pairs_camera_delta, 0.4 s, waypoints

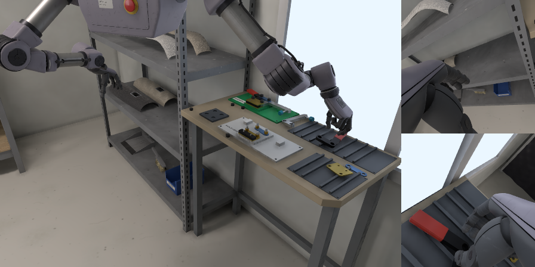R 516 -19 1183, -7 79 60, 74 45 -50, 30, tips 15 24 125, 23 70 126, 5 70 126, -11 40 66, -27 38 60. L -403 -191 1386, 0 87 49, -41 45 -80, 96, tips 15 12 123, 26 -105 124, 5 -106 125, -16 -106 122, -40 -102 103. Base. Camera 628, 0 -87 -49

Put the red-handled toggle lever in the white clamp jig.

R: position x=+10 y=+15 z=+12 rotation rx=+0.0 ry=+0.0 rz=-0.1 grip=+6 thumb thumb_x=+0 thumb_y=-4 thumb_z=+0 index index_x=+0 index_y=+4 index_z=+0 middle middle_x=+0 middle_y=+4 middle_z=+0 ring ring_x=+0 ring_y=+0 ring_z=+0 little little_x=+0 little_y=+0 little_z=+0 | L: position x=+0 y=+0 z=+0 | base forward=+0 left=+0 turn_left=+0.0
